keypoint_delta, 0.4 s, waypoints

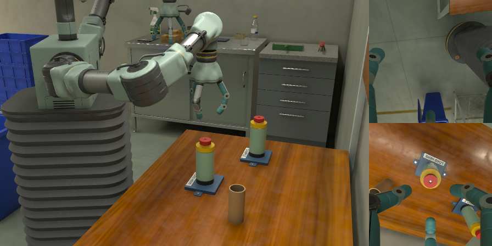R 60 381 1091, 0 100 0, 46 0 89, 66, tips 0 -41 146, 36 21 146, -35 21 147. L -65 261 1710, 0 100 0, 6 0 -100, 142, tips 0 82 147, 71 -41 147, -71 -41 147. Base. Camera 635, 0 36 93, 100 1 0

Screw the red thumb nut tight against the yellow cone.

R499488500499499497503499505t500500500i500500500m500501500 L500500500501501500501501500 B500500500
